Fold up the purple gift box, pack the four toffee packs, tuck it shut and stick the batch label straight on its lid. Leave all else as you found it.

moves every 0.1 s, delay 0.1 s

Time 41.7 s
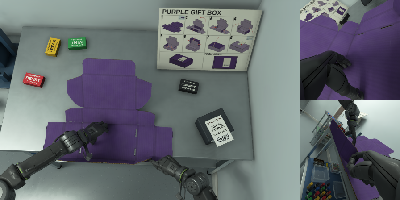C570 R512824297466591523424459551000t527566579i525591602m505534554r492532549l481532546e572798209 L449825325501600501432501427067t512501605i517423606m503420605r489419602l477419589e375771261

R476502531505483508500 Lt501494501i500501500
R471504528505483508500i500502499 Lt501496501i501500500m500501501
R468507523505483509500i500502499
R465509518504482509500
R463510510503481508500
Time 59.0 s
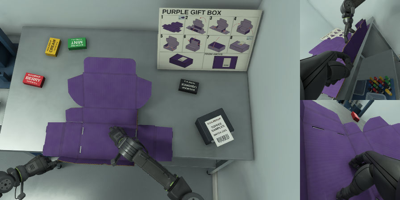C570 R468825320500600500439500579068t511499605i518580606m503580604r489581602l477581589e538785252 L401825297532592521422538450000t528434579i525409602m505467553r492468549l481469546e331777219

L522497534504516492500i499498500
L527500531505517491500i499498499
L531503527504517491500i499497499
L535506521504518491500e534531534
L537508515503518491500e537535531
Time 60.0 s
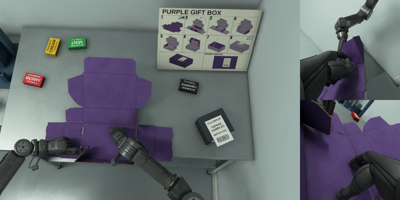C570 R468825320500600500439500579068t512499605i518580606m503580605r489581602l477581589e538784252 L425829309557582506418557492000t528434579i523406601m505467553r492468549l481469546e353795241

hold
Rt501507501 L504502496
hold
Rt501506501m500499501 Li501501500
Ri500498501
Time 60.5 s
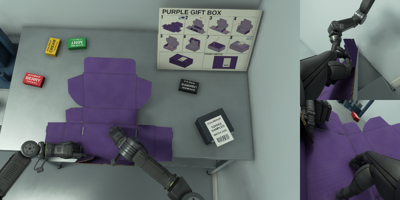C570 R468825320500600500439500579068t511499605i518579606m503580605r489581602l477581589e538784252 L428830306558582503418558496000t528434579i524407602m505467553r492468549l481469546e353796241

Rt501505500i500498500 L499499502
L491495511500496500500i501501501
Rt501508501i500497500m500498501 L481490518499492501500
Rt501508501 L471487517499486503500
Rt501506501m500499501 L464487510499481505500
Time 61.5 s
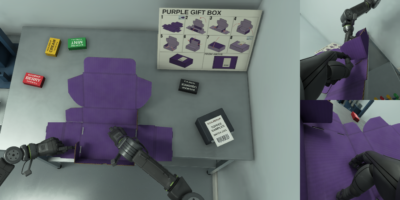C570 R468825320500600501439499579068t511499604i517579605m503580604r489581602l477581589e538785252 L409825312545587518419549467000t528434579i524408602m505467553r492468549l481469546e340787231

Rt501501501m500500501 L464502539496477508500
L470498545495477508500
Rt501501500 L477495550494478508500
Rm500501501 L487496554496482507500
L495499556497487505500
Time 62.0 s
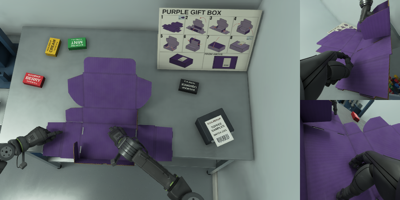C570 R468825320500600501439499579068t511498605i518580606m503579604r489581602l477581589e538785252 L395826327530592523429538441000t528434579i524408602m505467553r492468549l481469546e343783237

L501503557499491503500
L506505554500494502500
L513507545
L520509534500499501500
L526511521500502501500
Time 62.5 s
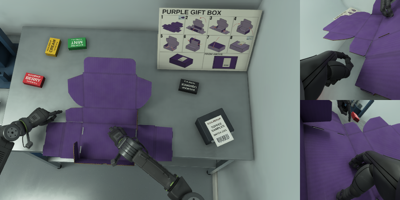C570 R468826320500600501439499579069t511498604i518580606m503579604r489581602l477581589e539785252 L396827348525594524435535433000t528434579i524408602m505467553r492468549l481469546e361785252

L527511512500504501500
L521508506
Rt501501501
hold
hold
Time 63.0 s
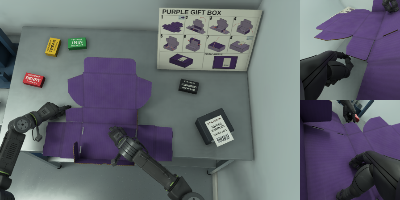C570 R468825320500600501439499579069t511498604i518580606m503580604r489581602l477581589e538785252 L403830352525594523432534435000t528434579i524408602m505467553r492468549l481469546e369786256

hold
Rt501500500 L501499498
L500495490500504500500e489495496
Rt501501500 L499489481500508500500
L500481475500510500500
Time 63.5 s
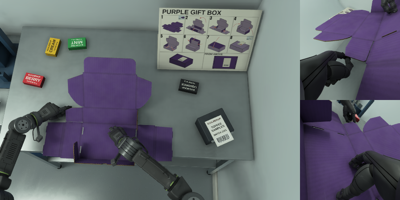C570 R468825320500600501439499579069t512499605i518580606m503579604r489581602l477581589e538784252 L403829350525594523430534437000t528434579i524408602m505467553r492468549l481469546e366785255

L504475473500509500500i500499499
L511475473500507500500
L519477474500506500500i502501500
L526483475499506500500
Rt501500500 L531489477499506500500
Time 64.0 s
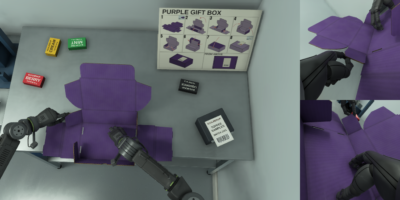C570 R468825320500600501439499579069t511498605i518580606m503579604r489581602l477581589e538785252 L407820340527594521424534444000t528434579i524408602m505467553r492468549l481469546e356781249

L535496480500507499500
L537503485500507499500e505499504
L538510491500507500500i501499500e513503509
L537514499500506500500
L534520507500505500500
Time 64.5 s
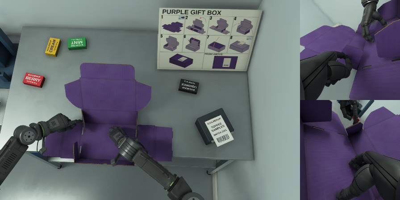C570 R468826320500600501439499579069t511498604i518580606m503579604r489581602l477581589e538785252 L421821335529594518420535451000t528434579i524409602m505467553r492468549l481469546e358781251

L528522513500504500500i501498499
L520518512
hold
hold
hold
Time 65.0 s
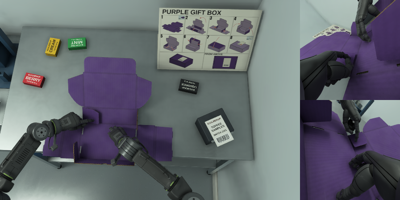C570 R468826320500600501439499579069t511498604i518580606m503579604r489581602l477581589e538785252 L429827338530594517418535454000t528434579i525407601m505467553r492468549l481469546e366785255

Li499500500
Li499501500
L499499499
L493492494500499500500i499501501
L484484488500498500500i499501501
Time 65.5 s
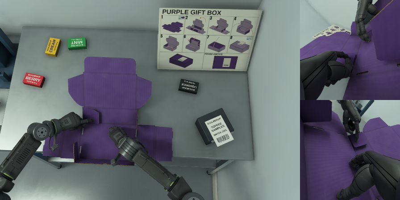C570 R468826320500600501439499579069t512498604i518580606m503580604r489581602l477581589e538785252 L428826338530594517418535454000t528434579i525407601m505467553r492468549l481469546e365785255

L474479487500496500500
L467479491499495500500
L463481499499494500500e479487489
L463481506499494500500
L469470509
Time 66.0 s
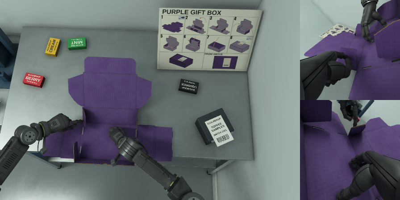C570 R468826320500600501439499579069t511498604i518580606m503580604r489581602l477581589e538785252 L416819335529594519422535449000t528434579i524408602m505467553r492468549l481469546e355780249

L477456508500497500500
L484443506
L488440504e498473502
L492455503e500476503
L496474501e501486503
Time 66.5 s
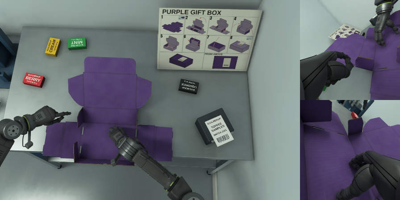C570 R468826320500600501439499579069t511498604i518580606m503579604r489581602l477581589e538785252 L408800338528594520423535447000t528434579i524408602m505467553r492468549l481469546e353771249

L499489501
hold
hold
hold
R502508499 L490506482498495502500
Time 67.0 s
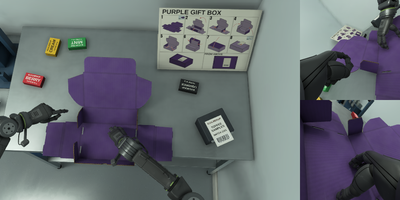C570 R468826320500600501439499579069t511498604i518580606m503579604r489581602l477581589e538785252 L408797338528594520423535447000t528434579i524408602m505467553r492468549l481469546e353770249

R502506499 L479512463497489503500
R502504499 L470518447496485504500
R502503499 L468520443496484504500
R502502499 L470525460497484502500
L474531484499485500500
